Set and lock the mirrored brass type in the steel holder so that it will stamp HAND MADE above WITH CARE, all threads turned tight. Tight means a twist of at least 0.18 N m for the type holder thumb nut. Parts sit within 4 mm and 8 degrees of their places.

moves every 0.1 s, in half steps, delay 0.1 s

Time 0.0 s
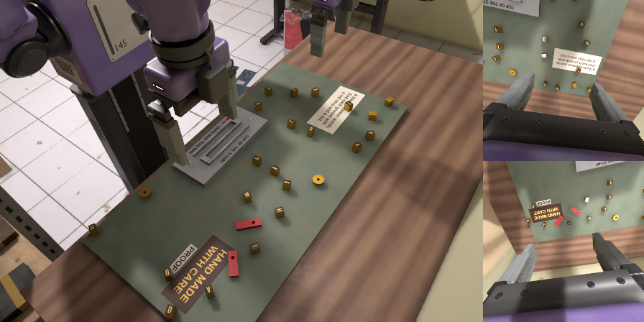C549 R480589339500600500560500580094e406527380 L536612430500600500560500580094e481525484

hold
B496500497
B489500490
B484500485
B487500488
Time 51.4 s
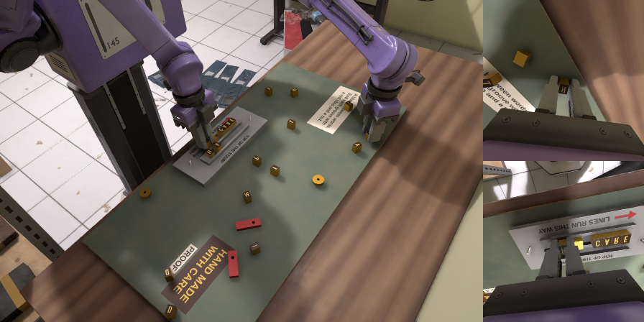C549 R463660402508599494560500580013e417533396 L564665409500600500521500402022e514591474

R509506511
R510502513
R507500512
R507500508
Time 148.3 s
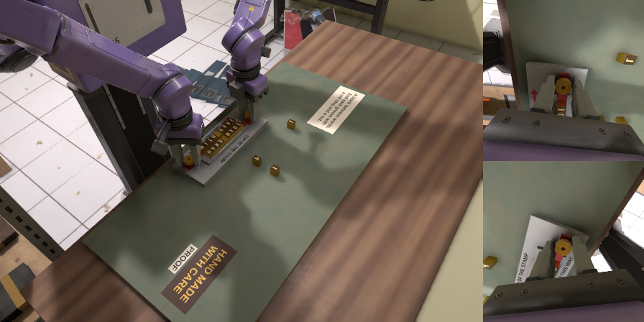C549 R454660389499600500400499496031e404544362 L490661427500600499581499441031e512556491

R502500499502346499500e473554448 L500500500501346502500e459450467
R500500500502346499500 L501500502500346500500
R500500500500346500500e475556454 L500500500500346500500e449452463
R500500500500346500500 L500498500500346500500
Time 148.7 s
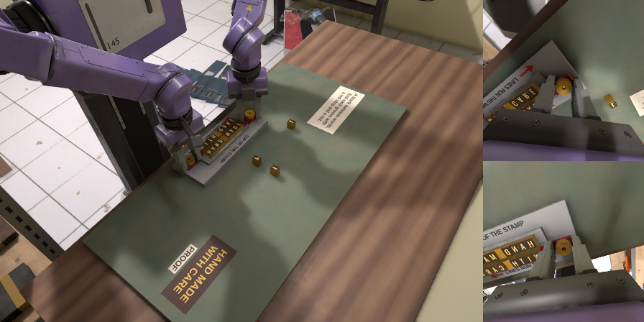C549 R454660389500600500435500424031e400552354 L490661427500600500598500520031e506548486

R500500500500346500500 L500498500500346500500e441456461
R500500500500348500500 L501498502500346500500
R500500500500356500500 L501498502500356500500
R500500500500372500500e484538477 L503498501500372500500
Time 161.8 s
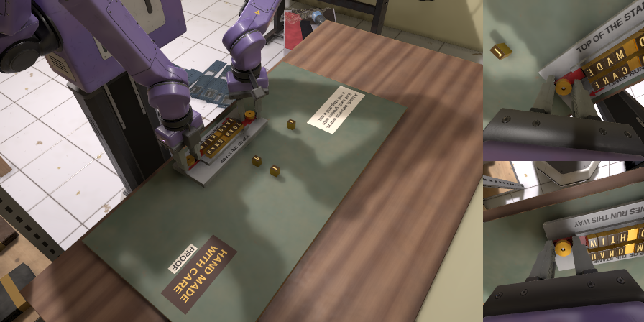C549 R454661390500600500555500583031e414532391 L490661427500600500402500478031e521576499

R500500500500346500500 L500500500500360500500
R500500500500346500500 L500500500500360500500e490464487
R499500498500346500500 L500500500500360500500
R499500498500346500500 L500498500500360500500e487466487
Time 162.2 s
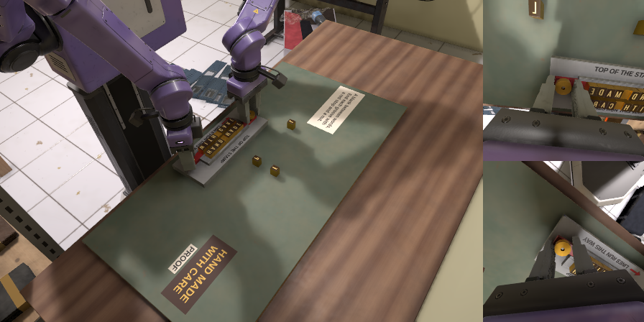C549 R454661390500600500475500597031e411535380 L490661427500600500444500417031e519570497

R502498499500346500500 L500498500500360500500
R500500500500346500500 L501500502501360502500
R502500499500346500500e470550427 L500500500501360502500e483460480
R500500500500346500500 L500500500500360500500
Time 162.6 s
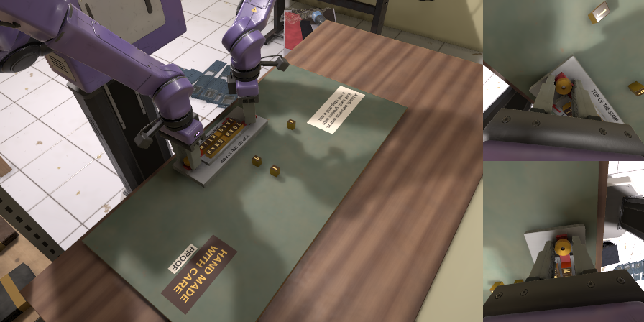C549 R454661390499600500411499546031e407541368 L490661427500600500516500401031e517564495

R502500499500346500500 L500500500500360500500e478460478
R501500497502346499500 L500500500500360500500
R500500500502346499500 L500500500500360500500e474458476
R500500500502346499500 L500500500500360500500
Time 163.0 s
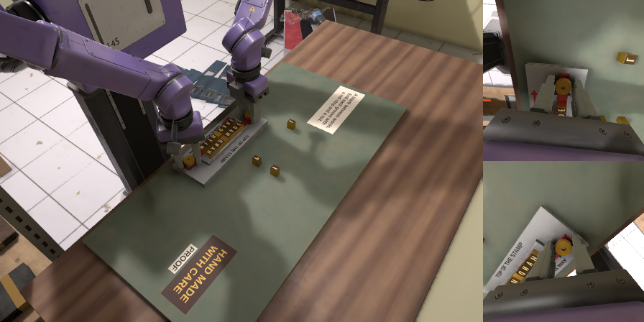C549 R454661389499600500406499465031e402549358 L490661427500600500579500439031e513558492

R500500500499346498500e477552458 L500498500500360500500e467456473
R500500500499346498500 L500498500501360502500
R500500500500346500500 L500498500501362502500
R500500500500346500500e480548470 L501500502500362500500e454456467
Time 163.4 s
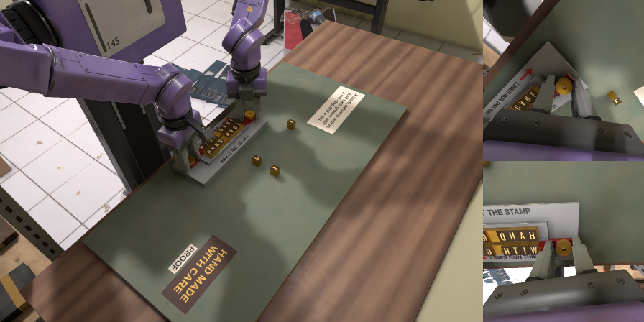C549 R454661389500600500462500407031e399557351 L490661427500600500599500510031e508551487

R500500500500352500500 L501500502500368500500
R500500500500362500500 L501500502500376500500
R500498500500390500500 L500498500500402500500
R500498500500432500500 L502498499500438500500
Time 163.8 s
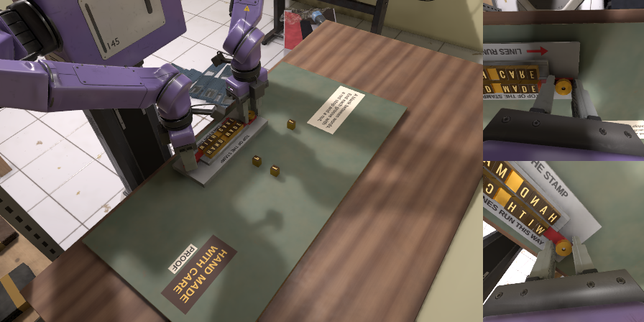C549 R454661389500600500539500408031e396563347 L490661427500600500569500572031e501544482

R500500500
R500500500500488500500
hold
hold
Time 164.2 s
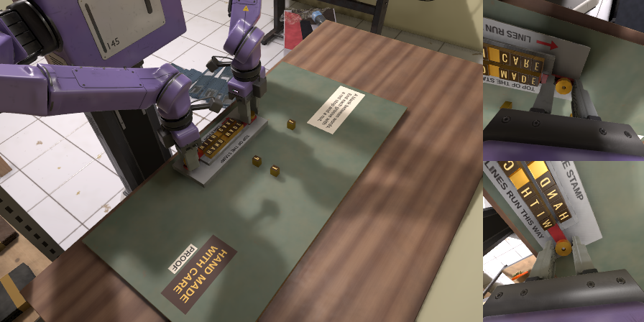C549 R454661389500600500558500419031e395565346 L490661427500600500554500584031e497541480

hold
R500500500500500500482 L498500501500500500483
hold
R500500500
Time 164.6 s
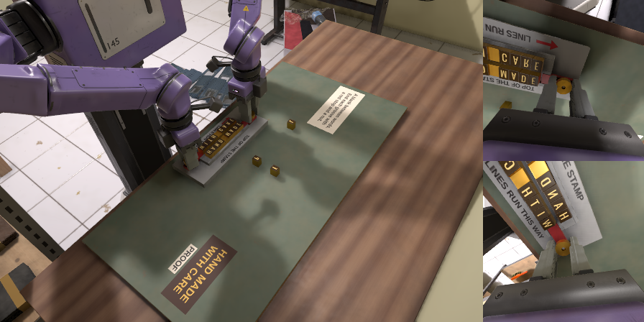C549 R454661389500600500558500419024e395565346 L490661427500600500554500584025e497541480

hold
R500500500500520500500e499502498 L498500501500518500500e513508506
R500500500500554500500 L498500501500548500500
R500500500500592500500 L498500501500582500500
R500500500500622500500 L498500501500610500500e546538530
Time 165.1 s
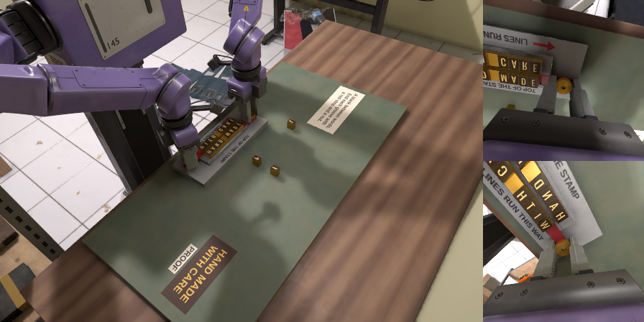C549 R454661389500600500546500411024e395565346 L490661427500600500564500577025e499542481

R500500500500640500500 L498502501500626500500
R500500500500650500500e515460524 L498502501500636500500e550550535
R500500500500654500500 L498502501500640500500
R500500500500656500500 L500502500500640500500e543552532
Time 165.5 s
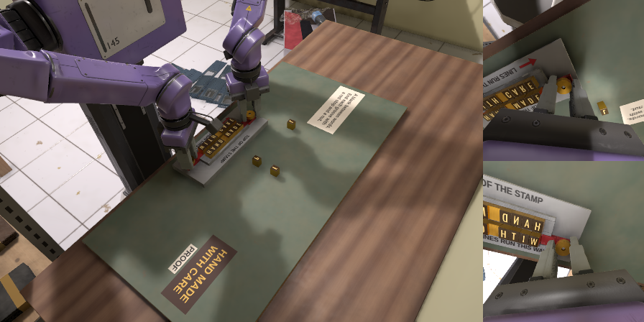C549 R454661389500600500474500403024e398559349 L490661427500600500598500522025e506548485

R500500500500654500500 L500502500500642500500
R500500500500654500500e519452540 L500502500500642500500e536550529
R500500500500654500500 L500502500500642500500
R500500500499656498500 L500502500500640500500e530548526
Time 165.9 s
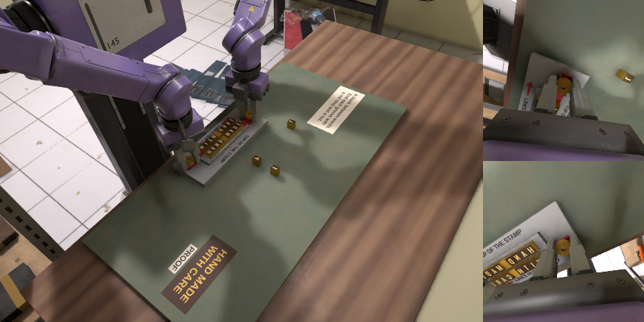C549 R454661389500600500411500454024e401552354 L490661427500600500586500449025e512555490

R500500500499656498500 L500502500500640500500
R500500500500656500500e526450562 L500502500500640500500e523546523
R500500500500654500500 L500502500500640500500
R500500500500654500500e528456570 L500502500500640500500
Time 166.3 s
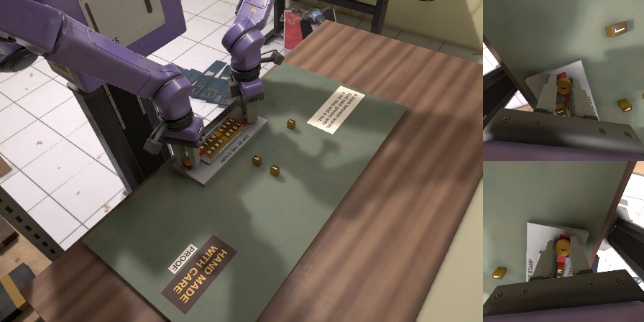C549 R454661389500600500407500536024e405544363 L490661427500600500527500404025e516562493

R500500500498654501500 L500502500500640500500e518544517
R500500500498656501500 L502502499500640500500
R500500500498656501500 L502502499500640500500
R500500500498654501500e525474576 L502502499500640500500e511538514
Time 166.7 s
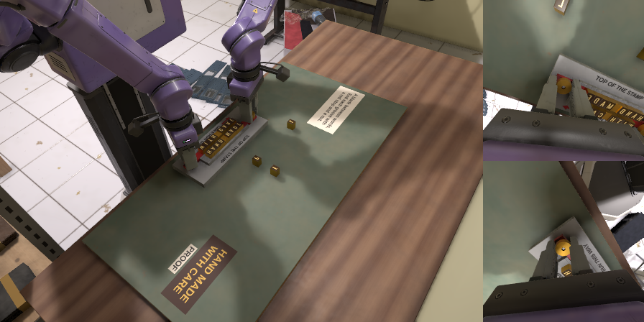C549 R454661389500600500464500593024e409537374 L490661427500600500454500411025e519569496

R500500500500654500500 L502502499500640500500
R500500500500654500500 L502502499500640500500
R500500500500654500500 L502502499500640500500e508538509
R500500500500654500500 L499502498500638500500
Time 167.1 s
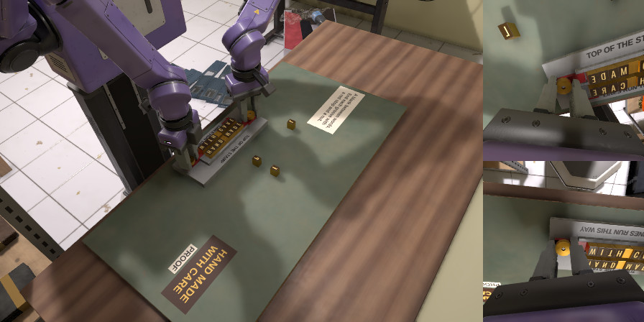C549 R454661389500600500545500589024e413533386 L490661427500600500406500467025e520574498

R500500500500648500500 L499502498500632500500
R500500500500638500500 L499502498500624500500e505532509
R500500500500610500500 L499502498500598500500
R500500500500568500500 L499502498500562500500
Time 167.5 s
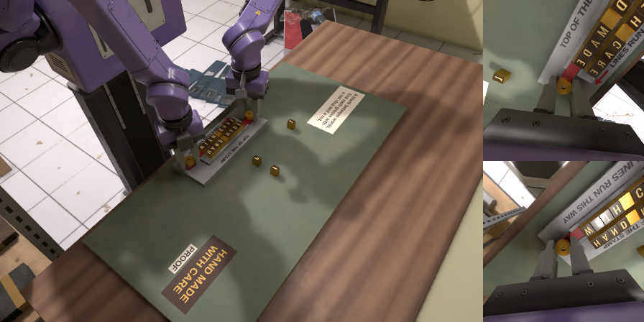C549 R454661389500600500595500531024e416532396 L490661427500600500407500536025e521578500

hold
R500500500500512500500 L499502498500512500500
hold
hold
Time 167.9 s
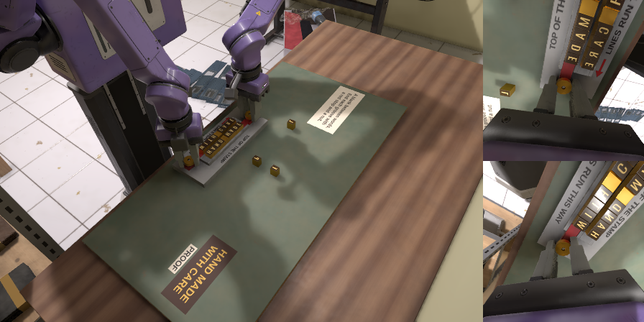C549 R454661389500600500600500509024e417532399 L490661427500600500416500554025e521581500

hold
R500500500500500500510 L499502498500498500510
R500500500500500500507 L499502498500498500506
hold
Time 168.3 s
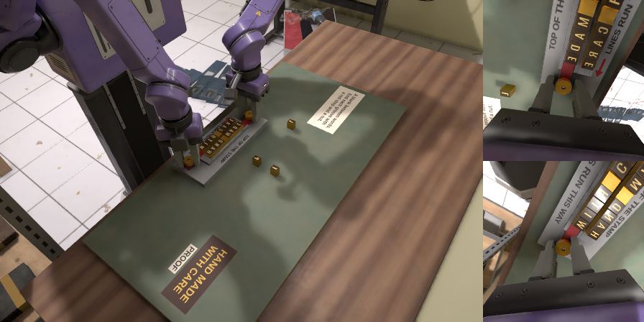C549 R454661389500600500600500509034e417532399 L490661427500600500416500554035e521581500

hold
R500500500500484500500 L500500500500480500500
R500500500500456500500 L500498500500446500500
R500500500500426500500 L500498500500408500500e497480495
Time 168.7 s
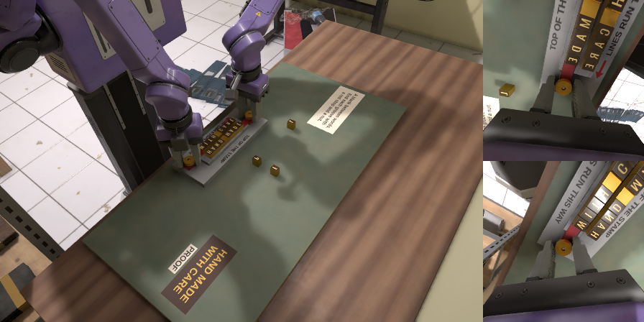C549 R454661389500600500599500513031e417532399 L490661427500600500414500550031e521581500

R500500500500404500500 L500498500500378500500
R500500500500390500500 L498500501500360500500e495472491
R500500500500382500500e487506447 L500500500500350500500
R500500500500378500500 L500500500500346500500
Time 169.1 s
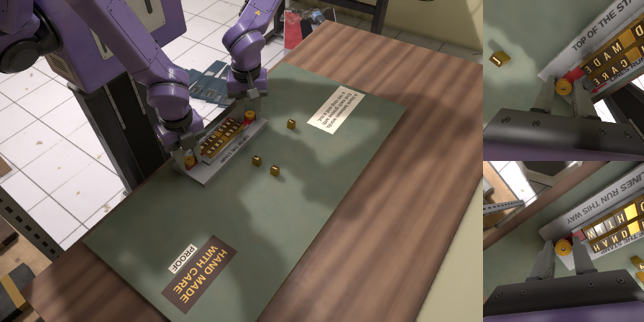C549 R454661389500600500581500559031e415532394 L490661427500600500401500489031e521577499

R500500500500376500500 L500500500500346500500
R499500498500376500500 L500500500500346500500e489462486
R499500498500376500500 L500500500500346500500
R500500500500378500500e482518439 L500500500500344500500e487464487
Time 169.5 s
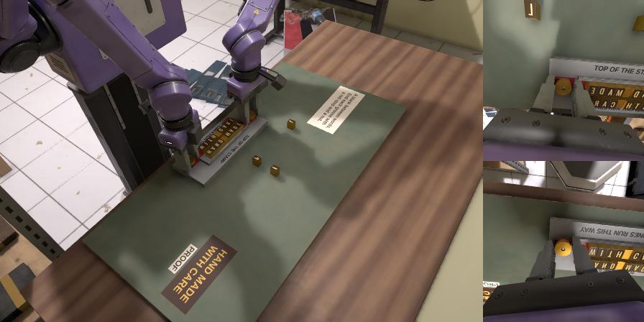C549 R454661389500600500526500597031e413533385 L490661427500600500441500419031e519571497

R500500500500378500500 L500500500500344500500
R500500500499376498500 L500500500500344500500e482458483
R500500500499376498500 L500498500500346500500
R500500500500376500500 L500498500500346500500e478456478
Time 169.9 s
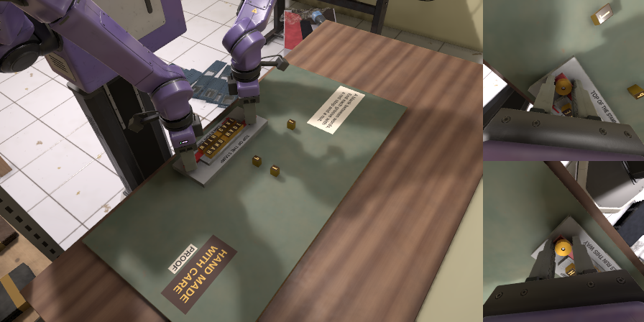C549 R454661389500600500461500592031e410536376 L490661427500600500521500402031e517565495

R500500500500376500500 L500498500500346500500
R502500499500376500500 L500500500500344500500e473454474
R502500499500376500500 L500500500500344500500
R499500498500378500500e476542445 L500500500501344502500
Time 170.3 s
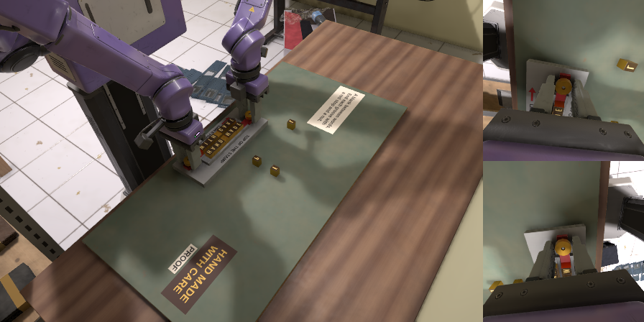C549 R454661389500600500412500547031e406541367 L490661427500600500586500450031e513557491

R500500500500378500500 L500500500501346502500
R500500500500376500500 L500500500500346500500e456450466
R500500500500376500500 L500500500500346500500
R500500500500376500500 L501500502500346500500
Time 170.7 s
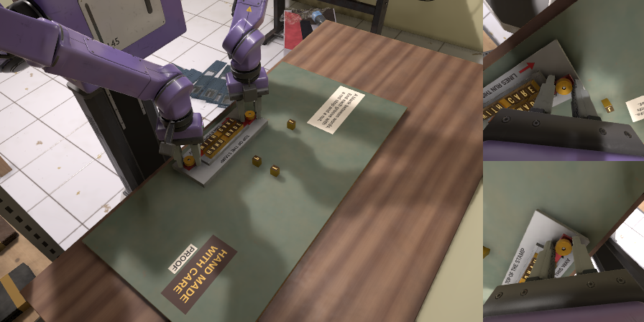C549 R454661389499600500402499482031e403548358 L490661427500600500595500530031e507549486

R500500500500378500500e479542461 L501498502500344500500e443454460
R500500500500384500500 L501498502500350500500
R499500498500392500500 L500498500500362500500
R500500500502414499500 L502500499500392500500
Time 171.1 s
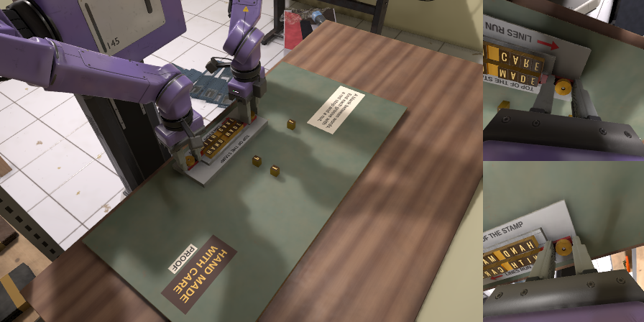C549 R454661389500600500433499426031e400554353 L490661427500600500542500591031e498542480

R500500500502446499500 L502500499500432500500
hold
R500500500500490500500
hold
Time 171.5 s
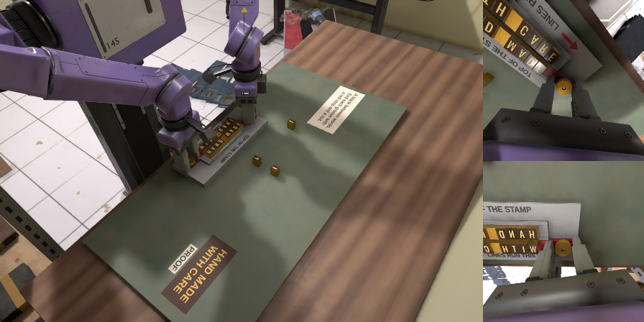C549 R454661389500600500458500409031e398558350 L490661427500600500505500600031e492538476

hold
hold
R500500500500500500482 L498500501500500500483
hold
hold
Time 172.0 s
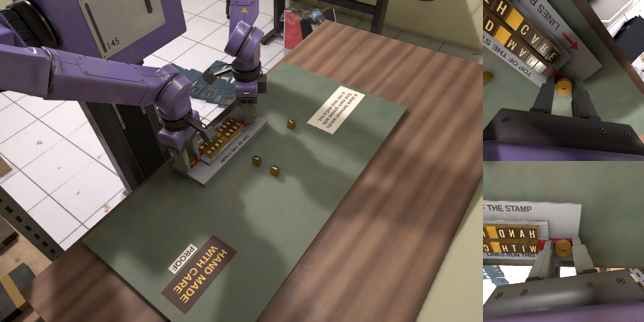C549 R454661389500600500459500409031e398558350 L490661427500600500505500600031e492538476

hold
hold
hold
hold
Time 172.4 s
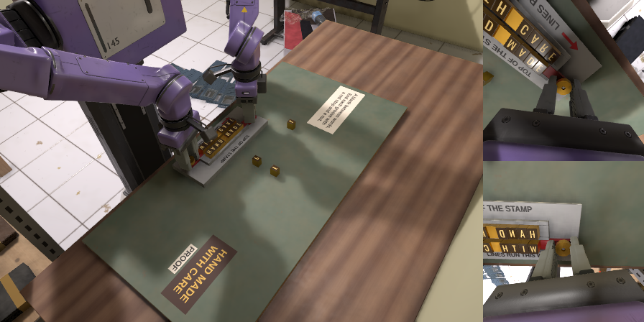C549 R455661389500600500459500409025e398558350 L490661427500600500505500600025e492538476

hold
R500498500500514500500 L500500500500518500500e514506508
R500498500500540500500 L500500500500550500500
R498498501500568500500e506482513 L500500500500586500500
R498498501500588500500 L500500500500616500500
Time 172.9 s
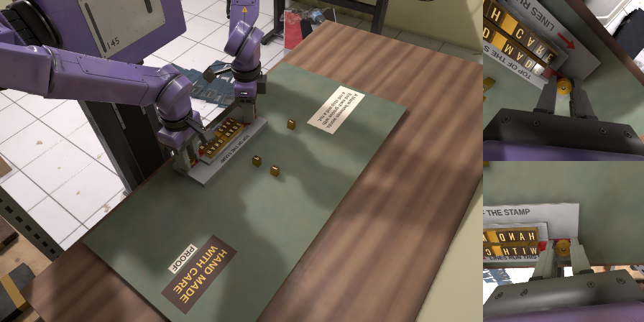C549 R455661389500600500449500414025e399557350 L490661427500600500518500598025e493539477

R498498501500600500500 L500500500500634500500e560542541
R498498501500606500500 L500500500500642500500
R498498501500610500500e517464532 L500500500500646500500
R498498501500612500500 L500500500500646500500e554552540
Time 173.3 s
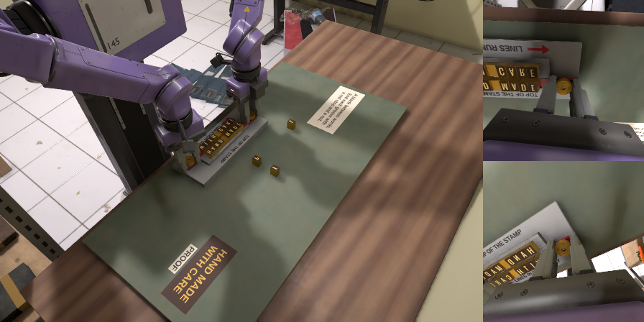C549 R454661389500600500413500451025e400553354 L490661427500600500578500563025e501544482

R498498501498614501500 L500500500500646500500
R498498501498614501500 L500500500500646500500e545554536
R501498502498614501500 L500500500500646500500
R501498502498614501500e521464546 L500500500500646500500
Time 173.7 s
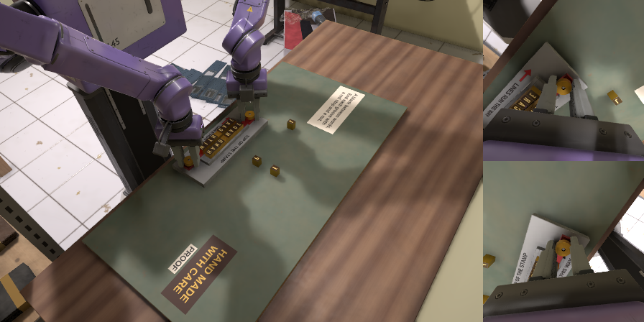C549 R454661389500600500401500511025e403547359 L490661427500600500599500489025e509552488

R501498502498614501500 L500498500500646500500
R501498502500614500500 L500498500500646500500e529548525
R501498502500614500500 L500498500500648500500
R501498502500614500500 L500498500500648500500e523548523
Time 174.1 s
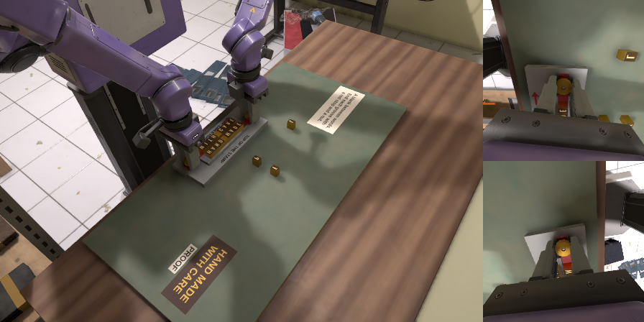C549 R454661389500600500425500566025e406541367 L490661427500600500562500422025e514559492

R501498502500614500500 L500498500500648500500
R501498502500614500500 L500498500500646500500
R501498502500614500500 L500498500500646500500e516542518
R501498502500614500500 L500498500500646500500
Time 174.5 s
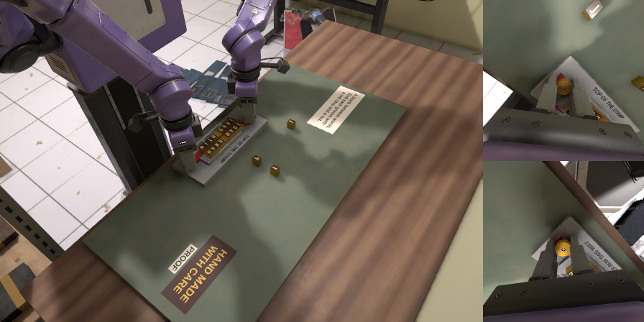C549 R454661389500600500477500597025e409537376 L490661427500600500488500401025e518566495

R501498502500612500500 L500498500500646500500
R500498500500610500500 L500498500500648500500e512538516
R500498500500606500500 L500498500500642500500
R500498500500598500500 L500498500500632500500
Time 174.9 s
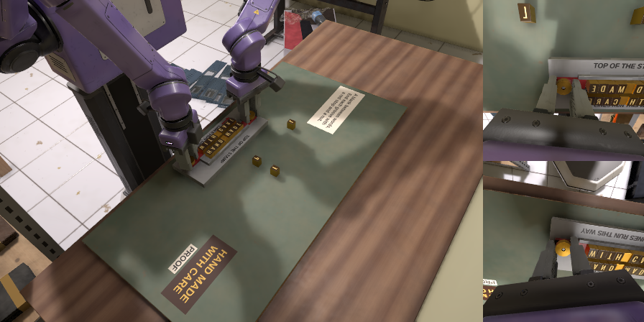C549 R454661389500600500537500593025e413534385 L490661427500600500421500439025e520572498

R500498500500578500500 L500498500500606500500e506524510
R500498500500550500500 L500498500500570500500
hold
hold
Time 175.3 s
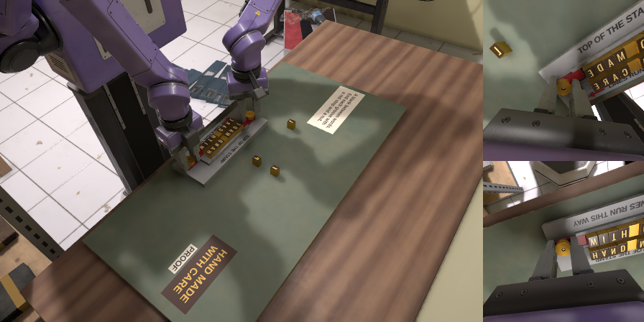C549 R454661389500600500570500571025e414532391 L490661427500600500401500486024e521576499

hold
hold
hold
R500498500500528500500
R500498500500554500500e505498516
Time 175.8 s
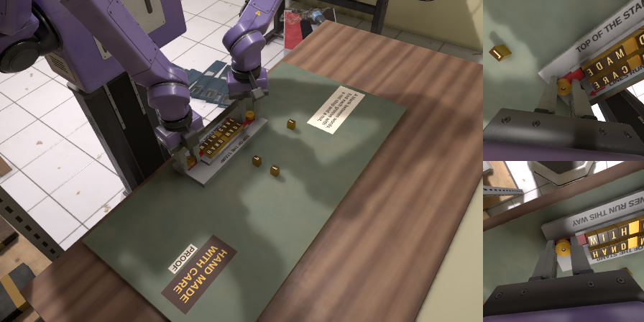C549 R454661389500600500572500570025e415532391 L490661427500600500401500489024e521577499

R500498500500554500500
R500498500500536500500
hold
hold
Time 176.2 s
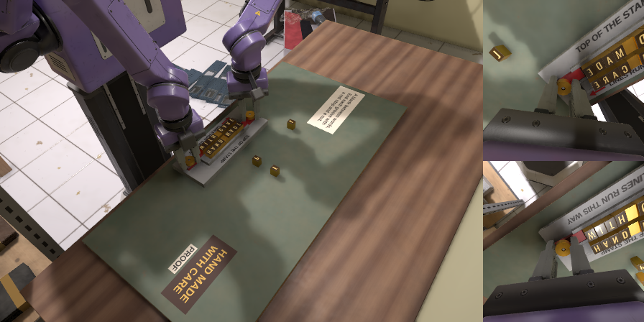C549 R454661389500600500586500552025e415532393 L490661427500600500401500490024e521577499

hold
hold
R500498500500532500500
R500498500500554500500
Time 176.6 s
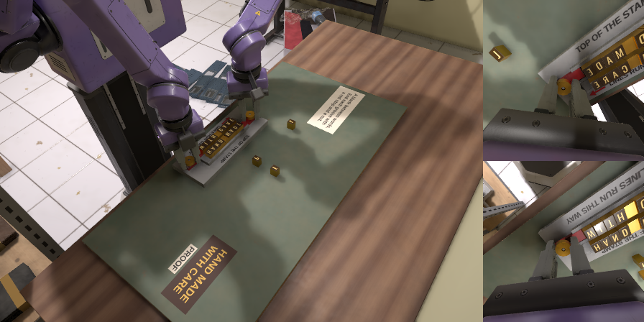C549 R454661389500600500587500550025e415532393 L490661427500600500400500490024e521577499

R500498500500556500500
hold
hold
hold
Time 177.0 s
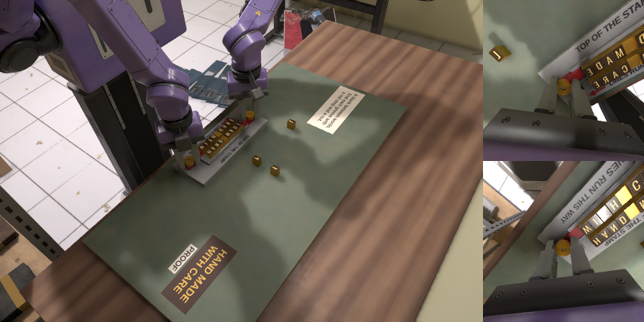C549 R454661389500600500596500529025e416532396 L490661427500600500400500490024e521577499

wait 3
R500498500
R500496500
hold
hold
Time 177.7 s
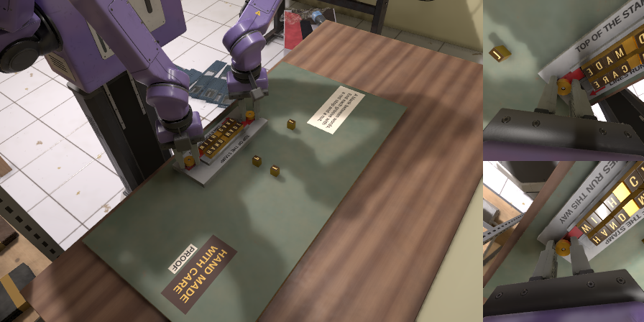C549 R454661389500600501597500526025e416532396 L490661427500600500400500490024e521577499

R500496500500502500512 L500498500500500500514
hold
hold
R498500501 L498500501
R498496501 L498496501
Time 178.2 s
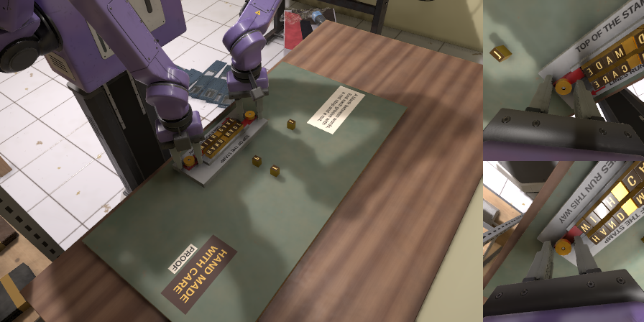C549 R454661389500600501597500525037e416532396 L490661427500600500400500490038e521577499

R498476501 L498476501
R500454500498496501500 L500454500500496500500
R500448500500476500500 L500448500500474500500e495470510
R500452500500448500500 L500452500500444500500e492466507
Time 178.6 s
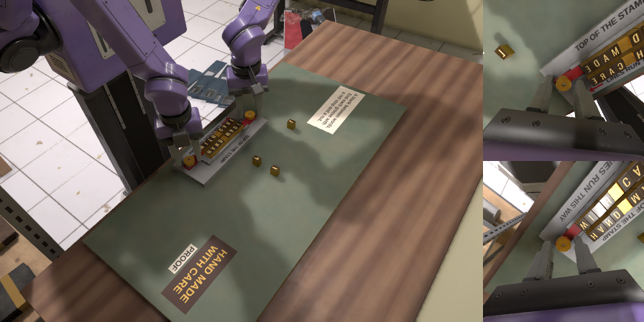C549 R454657389500600500597500526037e414530397 L490657427500600500401500489038e521575500

R502458499500418500500 L502458499500412500500e489460502
R507458496500394500500 L505458497500388500500e486448499
R513460490500382500500 L511460491500372500500e482444494
R519462486500374500500 L518462487500366500500e480444491
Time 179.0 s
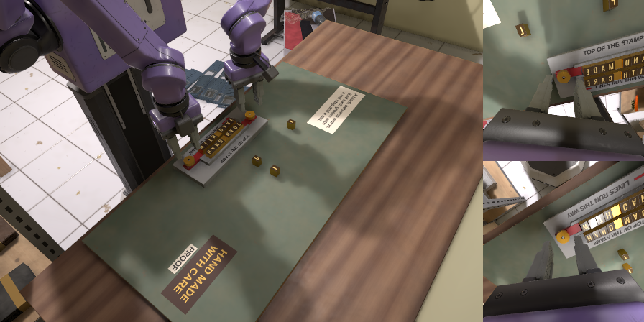C549 R455650389500600500577500564037e407527393 L491650426500600499416500446038e519569501

R525468480500374500500 L525466480500362500500e479450485
R530472477500372500500 L530472477501362502500
R533476473500372500500 L534476475501362502500
R535480472500372500500e482542417 L536478474500362500500
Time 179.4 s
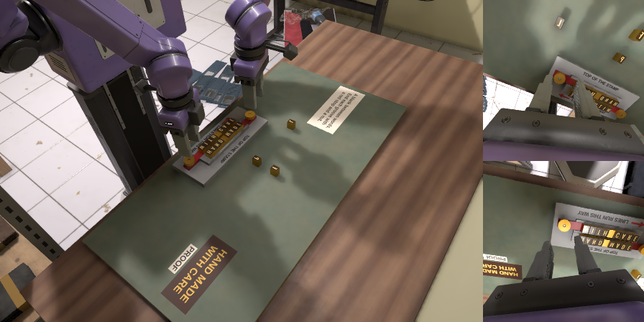C549 R459645387500600501518500598037e402528381 L494645424500600500474500403038e516561499

R535482472500374500500e486546419 L536480474502362499500
R535484472499378498500e490550426 L536482474500366500500
R530486477499396498500e493542441 L530486477500388500500
R524490481499420498500 L525490483500414500500
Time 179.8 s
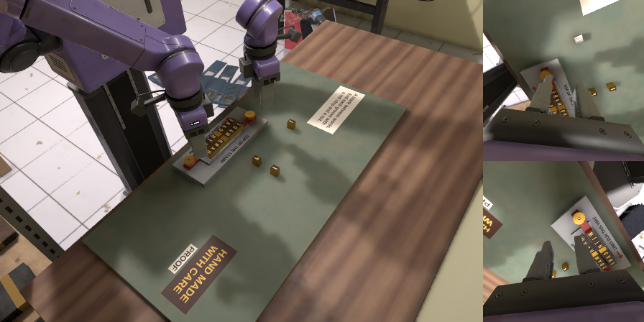C549 R464642382499600500453499588037e399535369 L500642419500600500546500411038e512553495

R513494490500450500500 L515494491500448500500
R507496496 L507496496500472500500
hold
hold
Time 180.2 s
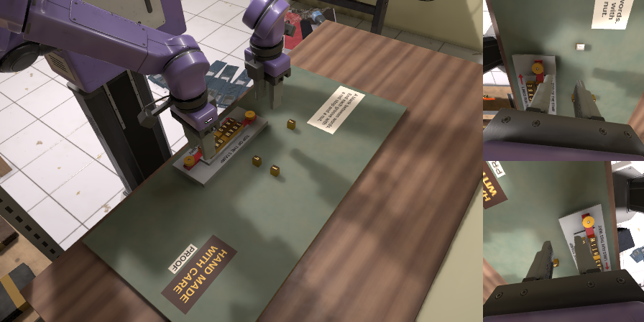C549 R466641380500600500430500571037e399540363 L502641418500600500570500429038e509549493

hold
hold
hold
hold
R500502500
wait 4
